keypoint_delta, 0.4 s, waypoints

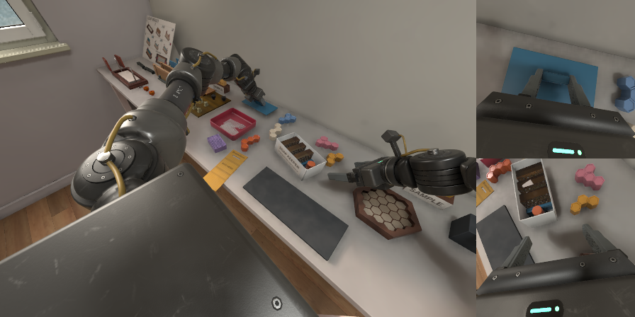R 336 422 323, -26 76 60, 92 0 39, 100. L 115 486 840, 45 79 43, 69 0 -72, 49. Base. Camera 522, 0 75 66, 100 0 0

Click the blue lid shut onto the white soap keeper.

R500499500 L514457448495501500511501490 B500500500
